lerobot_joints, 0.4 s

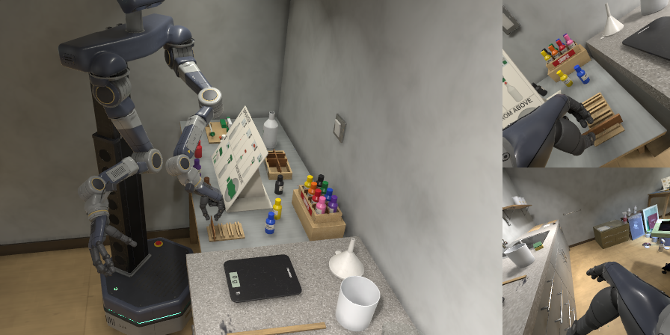R joints -14 18 98 101 29 -59 6, 358 -561 140, 76 7 -64, 9 -100 0, 96, tips 15 -12 123, 21 106 124, 4 106 125, -13 107 122, -28 104 102. L joints -38 71 -104 40 52 -81 130, 460 -193 67, 8 -11 -99, -80 -60 1, 15, tips 15 -32 124, 24 -61 126, 7 -62 125, -10 -41 66, -21 -39 60. Torso joints 727. Base. Camera 1037 -1272 1067, -32 78 -54, 91 41 6
{"right_j1.pos": -14.5, "right_j2.pos": 17.8, "right_j3.pos": 97.9, "right_j4.pos": 101.0, "right_j5.pos": 29.1, "right_j6.pos": -59.4, "right_j7.pos": 6.0, "right_grip.pos": 100, "right_thumb_x.pos": 15.0, "right_thumb_y.pos": -12.1, "right_thumb_z.pos": 123.1, "right_index_x.pos": 21.1, "right_index_y.pos": 105.7, "right_index_z.pos": 124.2, "right_middle_x.pos": 4.0, "right_middle_y.pos": 106.3, "right_middle_z.pos": 125.3, "right_ring_x.pos": -12.5, "right_ring_y.pos": 106.7, "right_ring_z.pos": 121.6, "right_little_x.pos": -28.1, "right_little_y.pos": 104.4, "right_little_z.pos": 102.2, "left_j1.pos": -37.8, "left_j2.pos": 70.6, "left_j3.pos": -104.0, "left_j4.pos": 39.7, "left_j5.pos": 51.6, "left_j6.pos": -80.8, "left_j7.pos": 130.4, "left_grip.pos": 15, "left_thumb_x.pos": 15.2, "left_thumb_y.pos": -31.9, "left_thumb_z.pos": 124.1, "left_index_x.pos": 23.9, "left_index_y.pos": -61.3, "left_index_z.pos": 125.9, "left_middle_x.pos": 6.7, "left_middle_y.pos": -61.8, "left_middle_z.pos": 125.5, "left_ring_x.pos": -10.0, "left_ring_y.pos": -40.5, "left_ring_z.pos": 65.8, "left_little_x.pos": -21.5, "left_little_y.pos": -39.2, "left_little_z.pos": 59.5, "t1.pos": 726.7, "forward.pos": 0.0, "left.pos": 0.0, "turn_left.pos": 0.0}

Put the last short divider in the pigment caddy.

{"right_j1.pos": -14.5, "right_j2.pos": 17.8, "right_j3.pos": 98.0, "right_j4.pos": 101.0, "right_j5.pos": 29.1, "right_j6.pos": -59.4, "right_j7.pos": 5.9, "right_grip.pos": 100, "right_thumb_x.pos": 14.9, "right_thumb_y.pos": -12.0, "right_thumb_z.pos": 123.1, "right_index_x.pos": 21.1, "right_index_y.pos": 105.6, "right_index_z.pos": 124.3, "right_middle_x.pos": 3.9, "right_middle_y.pos": 106.3, "right_middle_z.pos": 125.3, "right_ring_x.pos": -12.6, "right_ring_y.pos": 106.7, "right_ring_z.pos": 121.6, "right_little_x.pos": -28.2, "right_little_y.pos": 104.3, "right_little_z.pos": 102.2, "left_j1.pos": -39.3, "left_j2.pos": 68.6, "left_j3.pos": -103.8, "left_j4.pos": 36.5, "left_j5.pos": 50.8, "left_j6.pos": -78.6, "left_j7.pos": 130.1, "left_grip.pos": 15, "left_thumb_x.pos": 15.1, "left_thumb_y.pos": -32.3, "left_thumb_z.pos": 123.9, "left_index_x.pos": 23.9, "left_index_y.pos": -61.3, "left_index_z.pos": 125.9, "left_middle_x.pos": 6.7, "left_middle_y.pos": -61.9, "left_middle_z.pos": 125.5, "left_ring_x.pos": -9.7, "left_ring_y.pos": -40.2, "left_ring_z.pos": 65.0, "left_little_x.pos": -21.2, "left_little_y.pos": -39.3, "left_little_z.pos": 59.6, "t1.pos": 726.8, "forward.pos": 0.1, "left.pos": 0.0, "turn_left.pos": 0.0}
